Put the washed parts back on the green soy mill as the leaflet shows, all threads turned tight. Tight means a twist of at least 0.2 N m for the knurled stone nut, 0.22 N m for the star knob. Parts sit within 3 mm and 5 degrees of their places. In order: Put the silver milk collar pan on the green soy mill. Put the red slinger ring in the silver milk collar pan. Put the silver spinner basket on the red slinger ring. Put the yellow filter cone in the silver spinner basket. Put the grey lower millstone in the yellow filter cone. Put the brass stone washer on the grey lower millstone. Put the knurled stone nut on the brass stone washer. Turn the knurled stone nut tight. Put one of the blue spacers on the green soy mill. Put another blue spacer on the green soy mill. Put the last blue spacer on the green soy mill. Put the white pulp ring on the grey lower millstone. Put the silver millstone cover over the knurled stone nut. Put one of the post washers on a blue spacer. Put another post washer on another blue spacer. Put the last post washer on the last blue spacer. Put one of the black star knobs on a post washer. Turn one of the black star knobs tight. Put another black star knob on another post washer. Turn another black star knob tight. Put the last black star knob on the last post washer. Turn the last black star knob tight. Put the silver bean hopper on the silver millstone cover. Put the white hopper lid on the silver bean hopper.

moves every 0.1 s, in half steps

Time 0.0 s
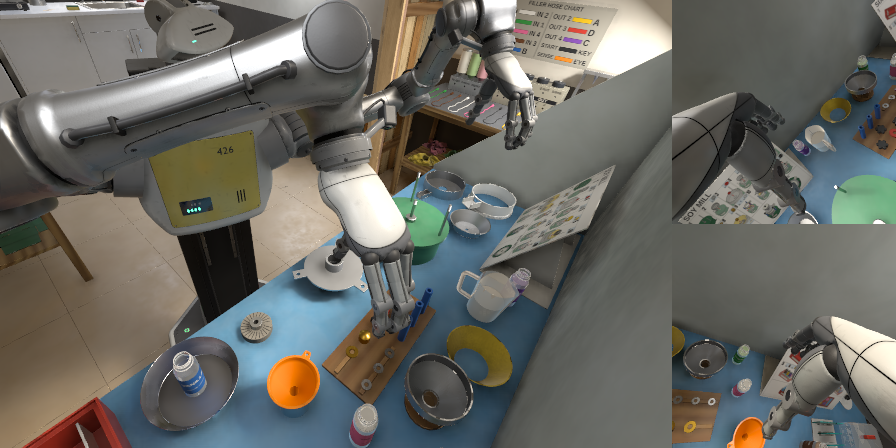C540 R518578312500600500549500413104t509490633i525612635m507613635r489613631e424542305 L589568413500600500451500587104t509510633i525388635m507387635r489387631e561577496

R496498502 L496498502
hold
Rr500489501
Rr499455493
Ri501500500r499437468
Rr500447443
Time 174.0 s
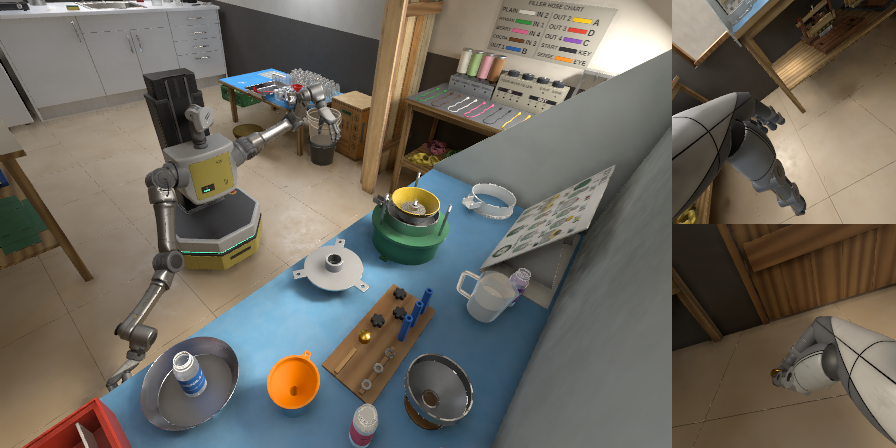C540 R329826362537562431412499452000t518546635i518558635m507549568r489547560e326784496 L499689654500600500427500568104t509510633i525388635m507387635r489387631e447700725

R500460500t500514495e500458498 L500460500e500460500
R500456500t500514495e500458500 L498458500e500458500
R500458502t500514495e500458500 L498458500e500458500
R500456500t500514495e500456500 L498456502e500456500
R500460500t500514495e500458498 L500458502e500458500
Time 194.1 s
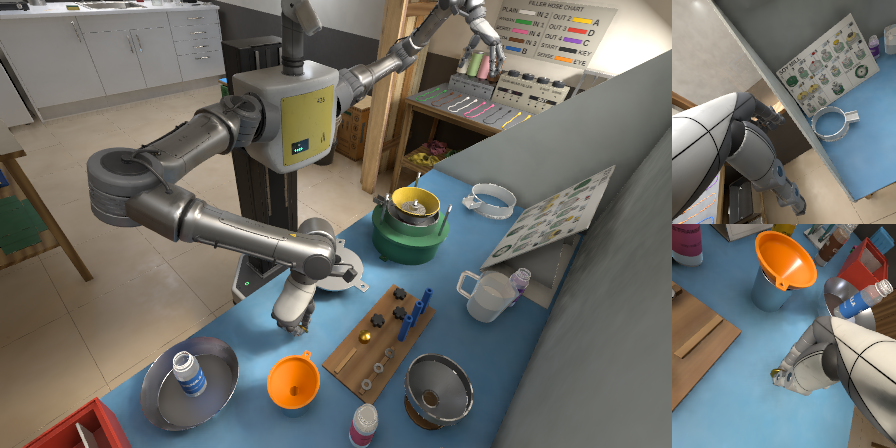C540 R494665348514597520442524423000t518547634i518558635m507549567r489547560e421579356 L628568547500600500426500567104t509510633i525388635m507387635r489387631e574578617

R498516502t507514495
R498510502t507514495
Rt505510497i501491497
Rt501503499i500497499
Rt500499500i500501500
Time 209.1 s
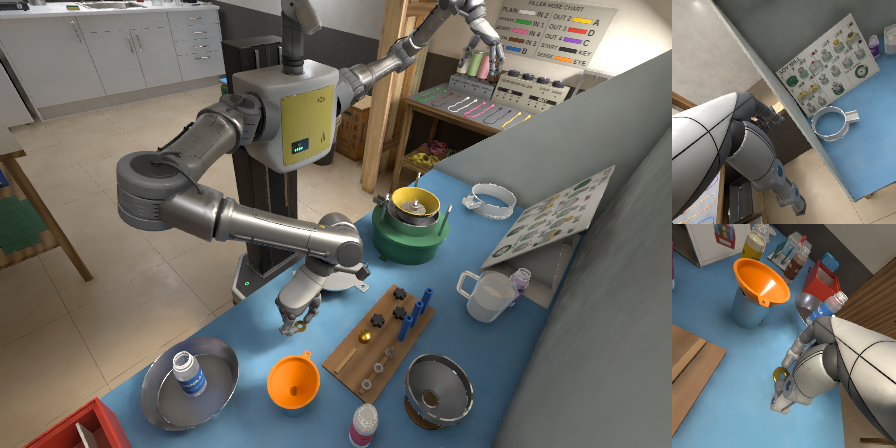C540 R493660346500600500428500430009t517533623i519569624m507548568r488547560e433578354 L628568547500600500426500567104t509510633i525388635m507387635r489387631e574577617

R507450513500504498500
R521434530500506500500e524466503
R537430546500508500500e552448506
R550436560500510500500e573434512
R557444568500512502500e587430517
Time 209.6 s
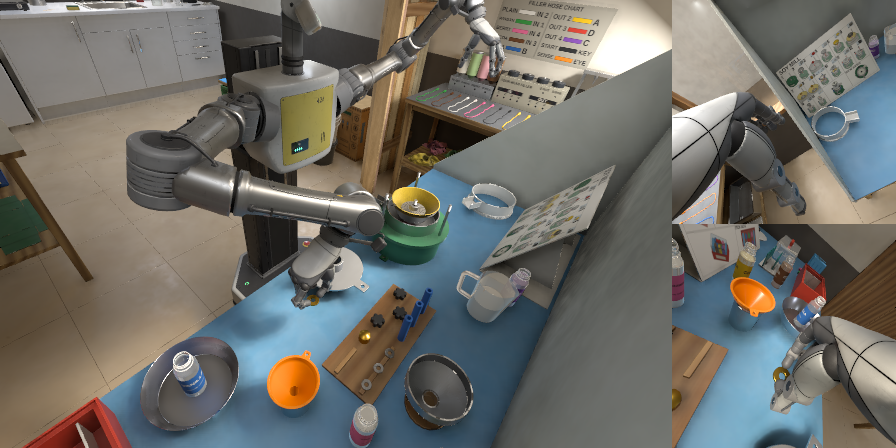C540 R501644356501600500424501435009t517533623i519569624m507548568r488547560e442567356 L628568547500600500426500567104t509510633i525388635m507387635r489387631e574578617

R561450573500512502500e594432524
R560456575502510500500e595432532
R560460575502510500500e594430542
R562460575502510500500e592440546
R562460577502510500500e587446552
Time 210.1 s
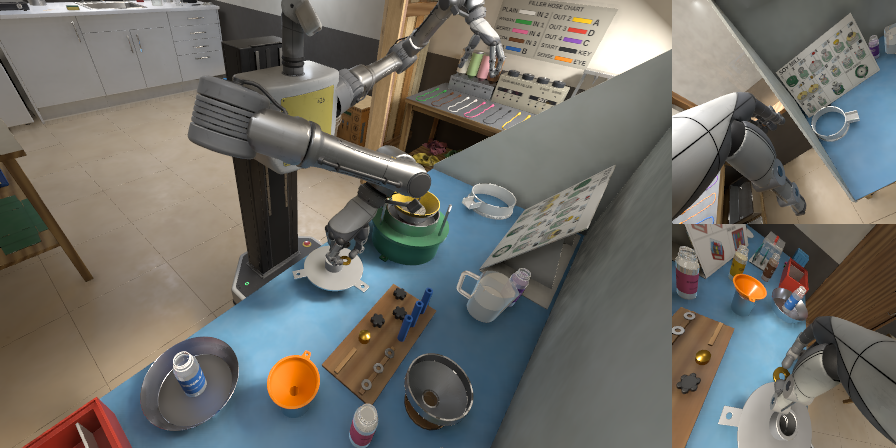C540 R518632376500600500418500443009t517533623i519569624m507548568r488547560e467549365 L628568547500600500426500567104t509510633i525388635m507387635r489387631e574578617

R562460575500510498500e581460549
R560460575500510498500e577464552
R560460575502510500500e574464558
R560460575502510500500e570476558
R562460577500510498500e568476564
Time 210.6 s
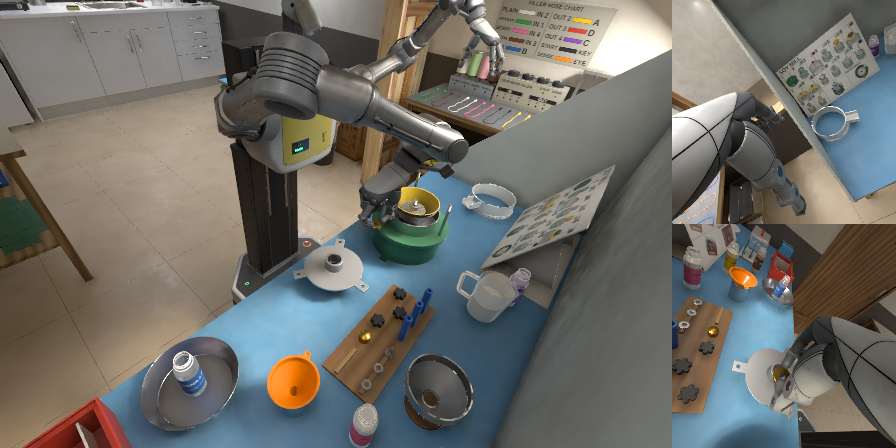C540 R536622396500600500413499451009t517533623i519569624m507548568r488547560e488538380 L628568547500600500426500567104t509510633i525388635m507387635r489387631e574578617

R560462575500510498500e565472569
R560462575500510498500e561482567
R560460575502510498500e559484573
R560462575502510498500e556482580
R560468577500510498500e558496577
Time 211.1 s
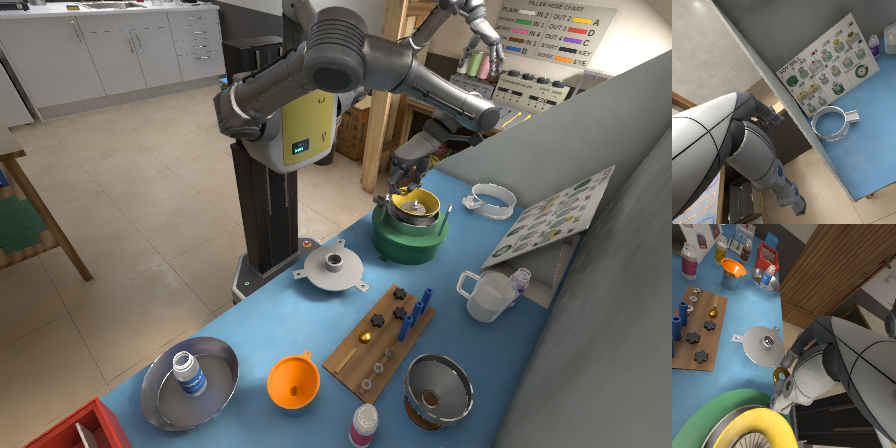C540 R554611417500600500408500460009t517533623i519569624m507548568r488547560e504532400 L628568547500600500426500567104t509510633i525388635m507387635r489387631e574577617

R560480577500510498500e559516569
R555504566500508498500e556530558
R545526553500506498500e551538546
R525550533502506498500e540542524
R508566515502506498500
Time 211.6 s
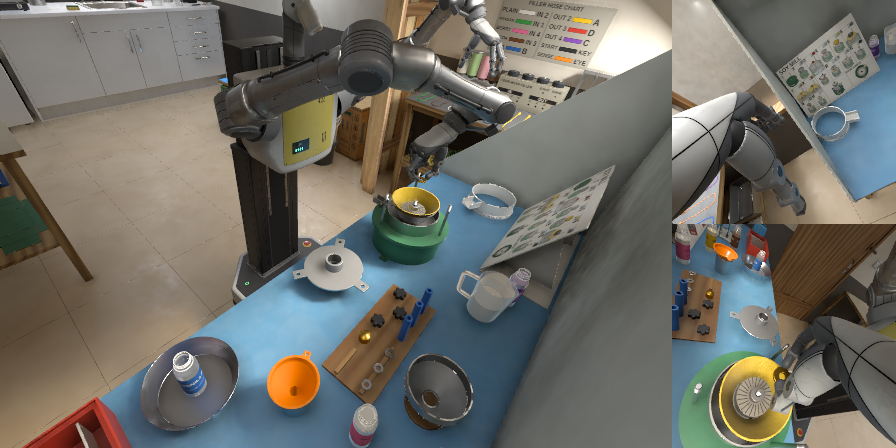C540 R568615433500600500405500468009t517533623i519569624m507548568r488547560e518539414 L628568547500600500426500567104t509510633i525388635m507387635r489387631e574577617

R500566502
R498556500
R496538500
R496520500
R496508500
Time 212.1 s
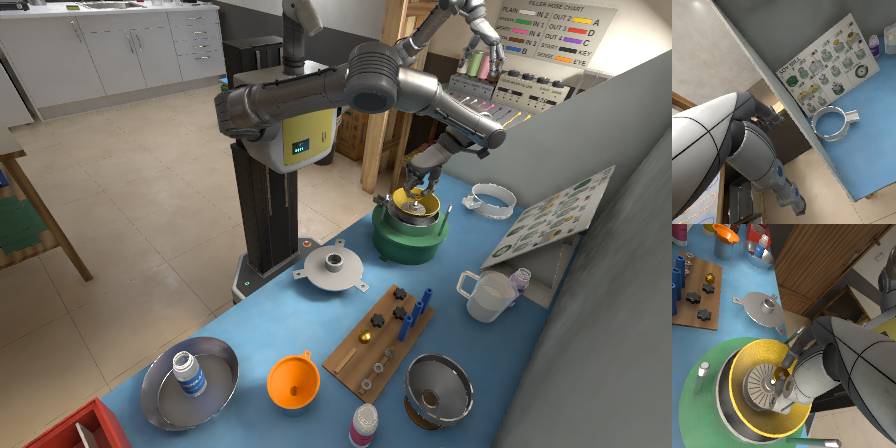C540 R568628433500600500405500469009t517533623i519569624m507548568r488547560e521546412 L628568547500600500426500567104t509510633i525388635m507387635r489387631e574577617

hold
hold
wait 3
R496498500
R496502500
R496504500
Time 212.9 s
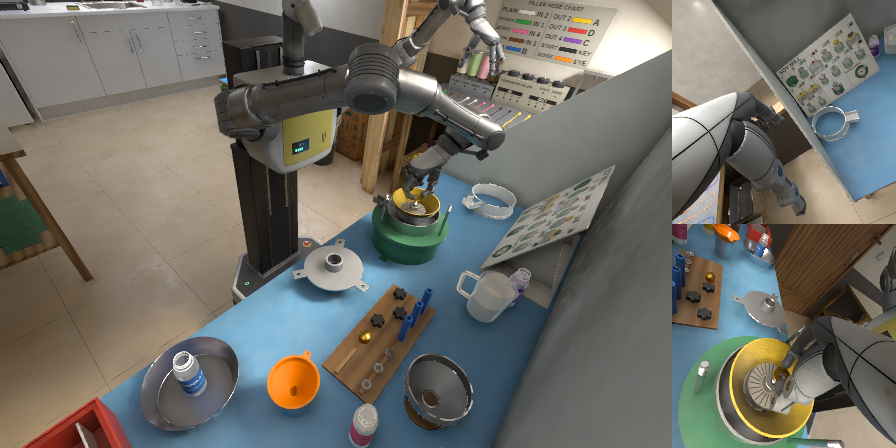C540 R568629433501600500405501469009t517533623i519569624m507548568r488547560e521546412 L628568547500600500426500567104t509510633i525388635m507387635r489387631e574577617

R496506500
R498504500
R498502500
R496502500
R496502500
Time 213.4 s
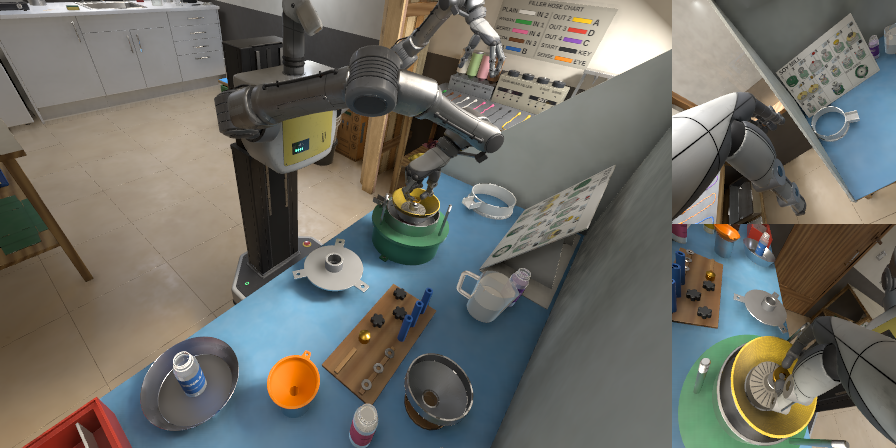C540 R568630433500600500405501469009t517533623i519569624m507548568r488547560e521547412 L628568547500600500426500567104t509510633i525388635m507387635r489387631e574577617

R496502500
hold
hold
R498498500
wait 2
R496504500
R496510500
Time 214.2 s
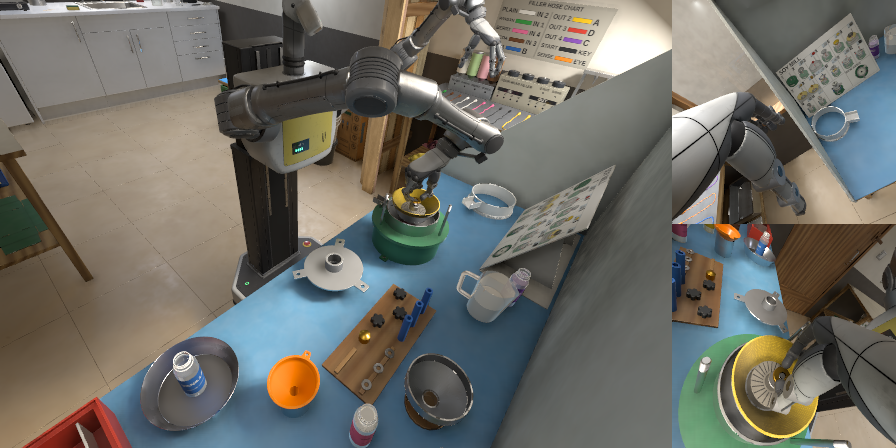C540 R568631433501600500405501469009t517533623i519569624m507548568r488547560e522548412 L628568547500600500426500567104t509510633i525388635m507387635r489387631e574577617

R496512500
R498512500
R498508500
R498504500t501504499i500495498
Rt500501499i500498499
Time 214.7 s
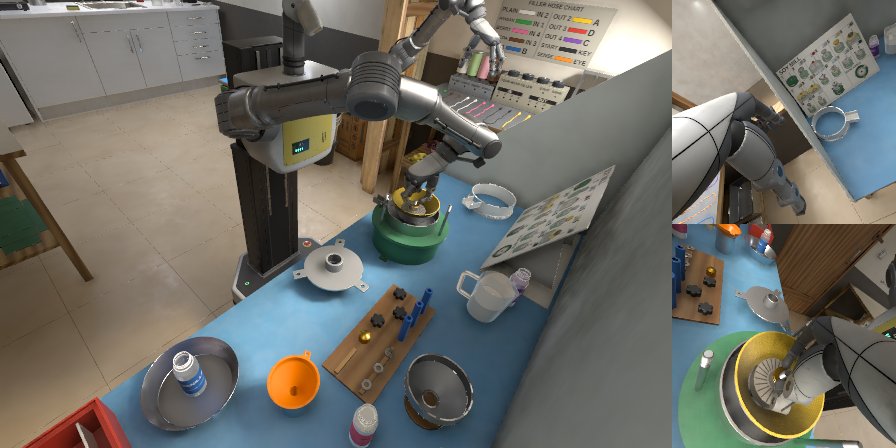C540 R568634433500600500405500469009t517533623i518569624m507548568r488547560e522550412 L628568547500600500426500567104t509510633i525388635m507387635r489387631e574577617

R496500500t500499500i500501500
hold
Rt500499500i500502500
Rt500498500i500502500
Rt499495500i499504500m500499505r500498504
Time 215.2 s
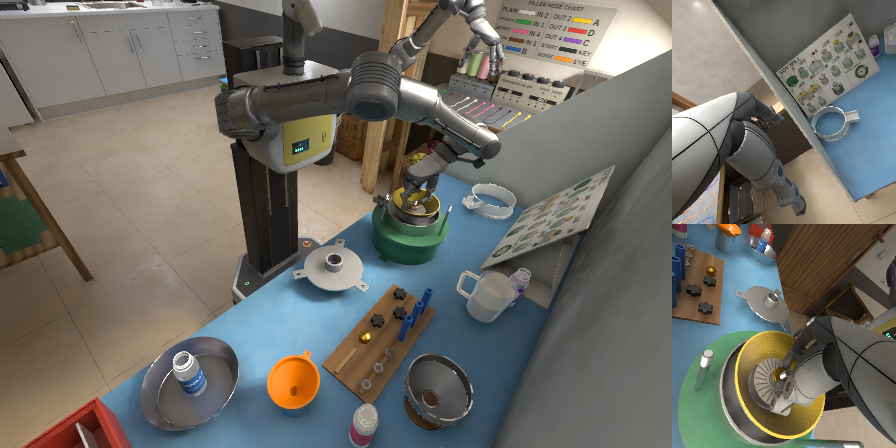C540 R568634433501600500405501469012t517531623i518571623m507548568r488546561e522550412 L628568547500600500426500567104t509510633i525388635m507387635r489387631e574577617

Rt499494500i499505500m500498508r500499506
Ri499503500m500499509r501499506
Rt500498500m500500507r501499506
R498496500
R498488500m500500503r500499503
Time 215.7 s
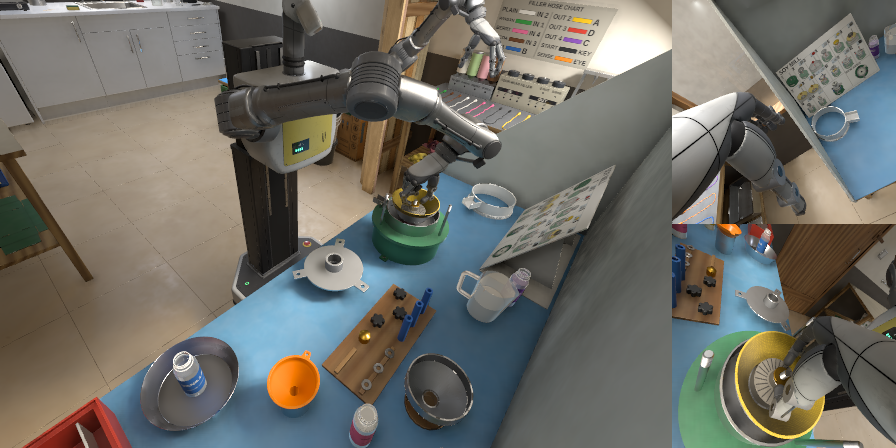C540 R568634433500600500405501469018t516526623i517575623m507547579r489544570e522550412 L628568547500600500426500567104t509510633i525388635m507387635r489387631e574577617

R496476500r500499502
R496462500
R496448500
R496440500e491468513
R496438502
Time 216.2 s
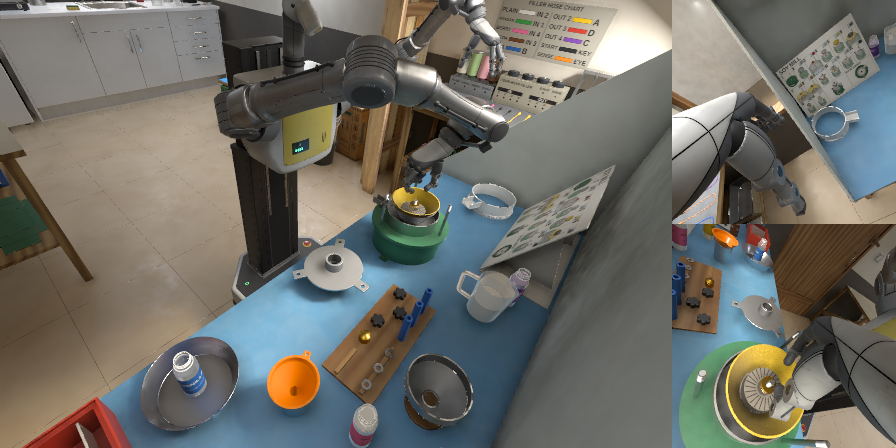C540 R568621433501600500405501469018t516527623i517575623m507546580r489543571e520543413 L628568547500600500426500567104t509510633i525388635m507387635r489387631e574577617

R498448502
R498462500
R498480498
hold
hold
R496498502
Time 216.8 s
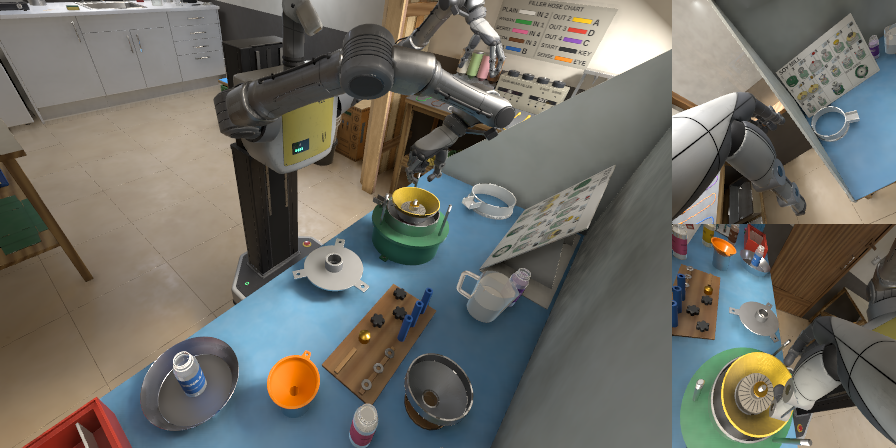C540 R568615433501600500405501469018t516527623i517575623m507546580r489543571e518539414 L628568547500600500426500567104t509510633i525388635m507387635r489387631e574577617

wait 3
R496498500
hold
R496498500
hold
hold
Ri500502502m500501501
Rt498494506i499510508m499501510
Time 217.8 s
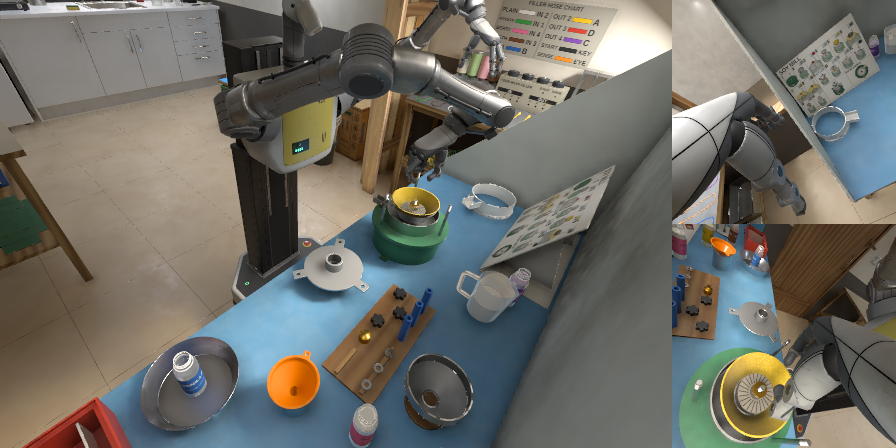C540 R568615433501600500405501469019t516526623i517576625m507547581r489543571e518539413 L628568547500600500426500567104t509510633i525388635m507387635r489387631e574577617

Rt496481512i503522512m499511534
Rt494469510i504530509m499541550
Rt495472504i507522503m501562541
Rm501553519
Rt499492498i504505498
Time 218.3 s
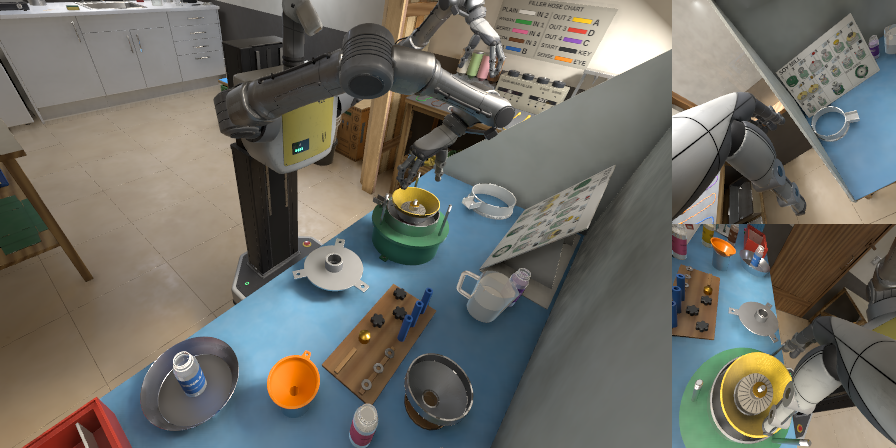C540 R568615433501600500405501469098t509492634i523605637m506608636r489543571e518539413 L628568547500600500426500567104t509510633i525388635m507387635r489387631e574577617

Rm501509499
Ri502507498
R496486498498494500500t501505501i501502499m500496500
R493464493498484500500t501509501i501497499m500492500
R486452476500476500500t502511500i500493499m500489500e479462506
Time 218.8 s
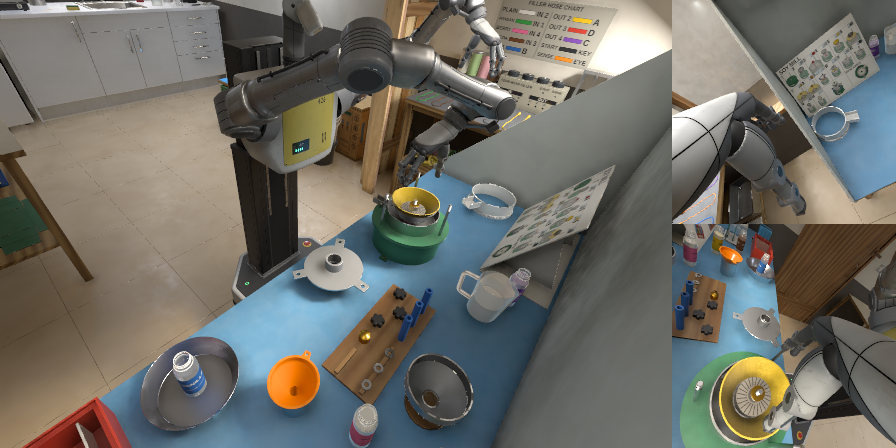C540 R568610432501600500408500461093t510497634i526605636m507606635r489543571e517537414 L628568547500600500426500567104t509510633i525388635m507387635r489387631e574577617

R477456453500468500500t502510500i500493499m500489500e466450498
R467472432500462500500t502510500i500493499m500489500e456454479
R461494413500458500500t502510500i500492500m500489500e450468458
R458514405500456500500t502511500i500490500m500489500
R458524405500454500500t502511500i500489500m500489500
